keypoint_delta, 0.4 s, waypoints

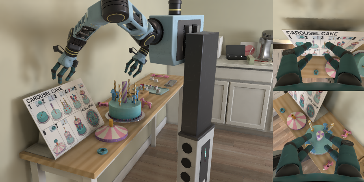R -39 345 1502, -53 81 -25, -47 -3 88, 32, tips 19 -24 131, 19 24 131, -19 24 131, -19 -24 131. L -356 289 1162, -45 87 20, 39 -1 92, 34, tips 19 25 131, 19 -25 131, -19 -25 131, -19 25 131. Base. Camera 1483, 0 29 96, 100 0 0

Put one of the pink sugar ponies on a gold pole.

R492497506460501564516501585i500501500m500500500 L500500500i500500500m500500500r500500500 B500500500
